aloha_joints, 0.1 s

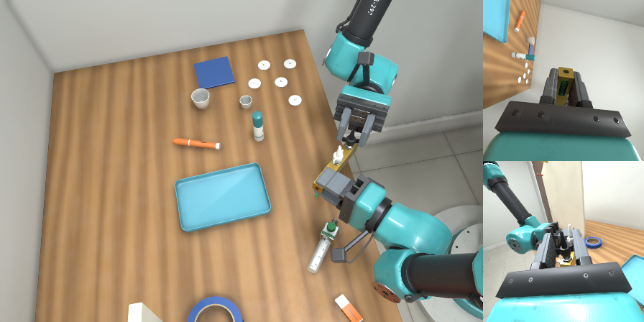R joints 1 50 107 108 77 -166, 598 -4 976, 39 89 23, 92 -40 0, 30. L joints 7 49 112 130 65 -92, 652 73 931, 77 -64 0, -1 -1 100, 22. Camera 755 466 1672, 6 -52 -85, -100 1 -8
[0.117, 0.854, 1.962, 2.273, 1.127, -1.603, 0.23, 0.024, 0.875, 1.871, 1.887, 1.342, -2.906, 0.32]

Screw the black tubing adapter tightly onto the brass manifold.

[0.117, 0.853, 1.962, 2.275, 1.133, -1.589, 0.01, 0.024, 0.874, 1.872, 1.886, 1.334, -2.901, 0.43]
